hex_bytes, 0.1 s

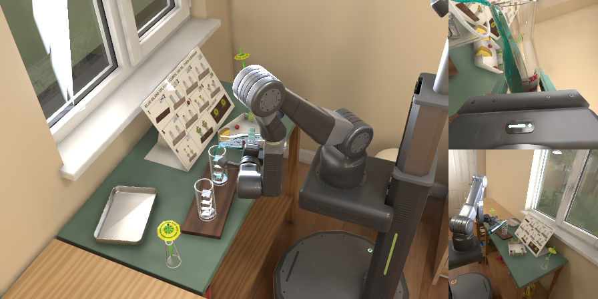R 23 1047 1205, 6 3 100, 18 -98 2, 57. Base. Camera 1220, -4 67 74, 100 6 0

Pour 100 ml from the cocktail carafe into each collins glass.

8018058027F58017EA93D800800800
